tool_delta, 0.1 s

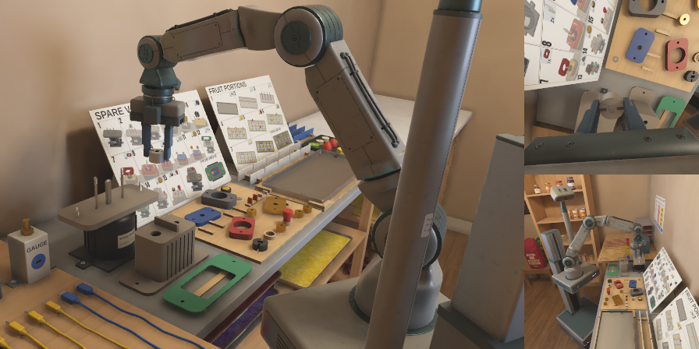R -208 359 1034, 0 100 0, 99 0 -15, 36. Base. Camera 563, 3 35 93, 100 -9 0

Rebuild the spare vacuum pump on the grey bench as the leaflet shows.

R453474485500500517490 B500500500
